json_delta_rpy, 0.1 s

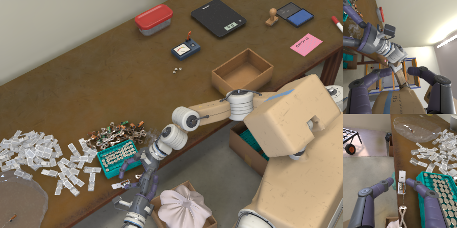R 529 208 44, 43 68 -60, 88 -45 12, 27, tips 0 -22 146, 0 21 147. L 398 189 193, 24 -97 10, -3 10 99, 30, tips 0 24 130, 0 -23 130. Camera -103 696 1365, 39 -48 -78, -82 -57 -6

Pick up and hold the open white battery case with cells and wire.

{"right": {"position": {"x": 2.5, "y": 0.4, "z": -7.3}, "grip": 0.22}}
